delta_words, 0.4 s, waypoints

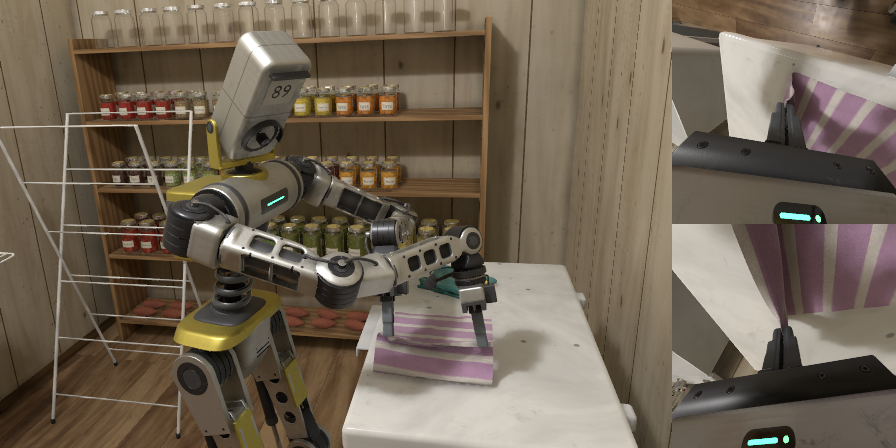R 274 594 1061, 15 95 -26, 25 22 94, 2. L 88 593 1115, -2 91 -41, 23 40 89, 2. Base. Camera 1535, -1 30 95, 100 4 0

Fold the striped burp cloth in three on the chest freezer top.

R left 1 near 2 tipaway 0 close 1 L left 1 near 1 tipaway 0 close 2 B500500502
